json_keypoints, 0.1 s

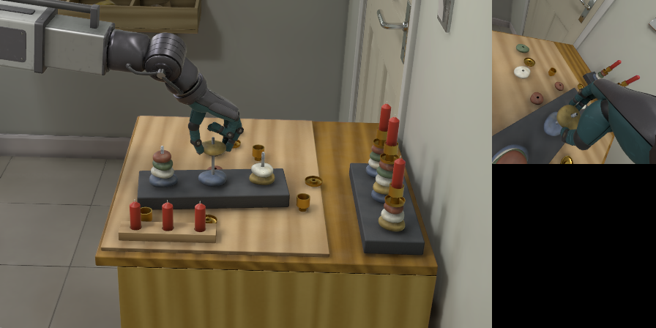R 697 -52 926, -3 -2 -100, 94 34 -3, 42, tips 15 18 122, 23 75 123, 7 73 124, -8 28 65, -17 31 57. Base. Camera 572 -1483 1667, 12 87 -48, 99 -12 3
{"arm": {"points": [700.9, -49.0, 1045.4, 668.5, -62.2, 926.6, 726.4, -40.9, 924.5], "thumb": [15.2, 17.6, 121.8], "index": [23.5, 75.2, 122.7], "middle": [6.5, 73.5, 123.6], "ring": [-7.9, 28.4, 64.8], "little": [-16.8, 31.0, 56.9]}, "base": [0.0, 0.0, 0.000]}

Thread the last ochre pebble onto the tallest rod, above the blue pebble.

{"arm": {"points": [700.9, -49.4, 1017.6, 675.6, -60.0, 898.4, 719.4, -43.9, 896.8], "thumb": [14.8, 33.7, 117.9], "index": [23.1, 72.0, 122.6], "middle": [6.4, 60.5, 119.2], "ring": [-8.6, 28.8, 63.9], "little": [-16.2, 31.0, 57.6]}, "base": [-0.1, 0.1, 0.000]}
